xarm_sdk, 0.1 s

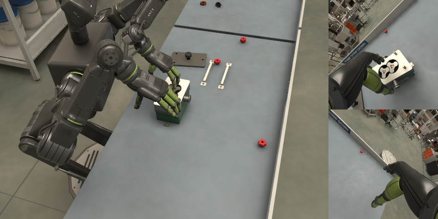R 378 -356 355, 0 0 -100, 100 0 0, 96, tips 15 -12 123, 21 106 124, 4 106 125, -13 107 122, -28 104 102. L 328 -25 155, 1 2 -100, -98 18 0, 85, tips 15 3 124, 24 -96 126, 7 -97 125, -9 -40 66, -21 -39 60. Base. Camera 565 -1064 1092, -16 68 -72, 98 16 -7
right.set_servo_cartesian([378.2, -356.4, 355.2, -179.9, -0.1, 90.0])
right.set_gripper_position(850)
right.move_thumb(14.9, -12.0, 123.1)
right.move_index(21.1, 105.6, 124.2)
right.move_middle(3.9, 106.3, 125.3)
right.move_ring(-12.5, 106.7, 121.6)
right.move_little(-28.1, 104.3, 102.2)
left.set_servo_cartesian([327.7, -25.3, 155.0, -179.8, 1.3, -100.5])
left.set_gripper_position(750)
left.move_thumb(15.0, 3.3, 124.3)
left.move_index(23.6, -96.1, 125.7)
left.move_middle(6.5, -96.7, 125.5)
left.move_ring(-9.5, -40.3, 66.2)
left.move_little(-21.3, -38.6, 59.6)
base.move(0.0, 0.0, 0.0)

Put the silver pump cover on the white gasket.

right.set_servo_cartesian([378.3, -356.0, 355.3, -179.9, 0.0, 90.0])
left.set_servo_cartesian([346.8, 4.8, 156.2, -179.8, 1.4, -101.0])
left.set_gripper_position(581)
left.move_thumb(15.0, -8.7, 124.3)
left.move_index(23.6, -85.1, 125.7)
left.move_middle(6.5, -84.7, 125.5)
left.move_ring(-9.5, -40.3, 66.3)
left.move_little(-21.0, -38.4, 59.1)
base.move(0.0, 0.2, 0.0)
